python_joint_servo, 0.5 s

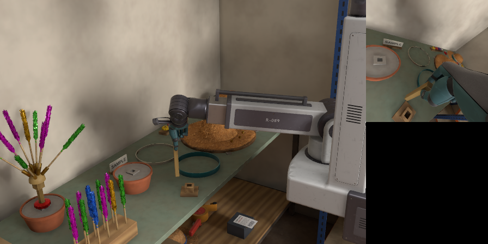R joints -28 96 44 -34 -87 76, 587 180 953, -3 2 -100, 66 -75 -3, 0, tips 15 40 122, 16 67 123, 7 33 75, -8 29 67, -17 31 59. Torso joints 607. Base. Camera -317 1363 1696, 54 -74 -40, -82 -57 -5
arm.servo_j([-0.493, 1.667, 0.044, -0.594, -1.526, 1.328])
arm.gripper.move(0.000)
arm.move_thumb(0.015, 0.040, 0.122)
arm.move_index(0.016, 0.067, 0.123)
arm.move_middle(0.007, 0.033, 0.075)
arm.move_ring(-0.008, 0.029, 0.067)
arm.move_little(-0.017, 0.031, 0.059)
torso.move(0.607)
base.move(0.000, 0.000, 0.000)

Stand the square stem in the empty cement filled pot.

arm.servo_j([-0.498, 1.668, 0.043, -0.596, -1.529, 1.331])
arm.move_thumb(0.016, 0.047, 0.120)
arm.move_index(0.016, 0.060, 0.122)
arm.move_middle(0.007, 0.033, 0.076)
arm.move_ring(-0.008, 0.029, 0.065)
arm.move_little(-0.016, 0.031, 0.060)
base.move(0.100, -0.082, 0.001)
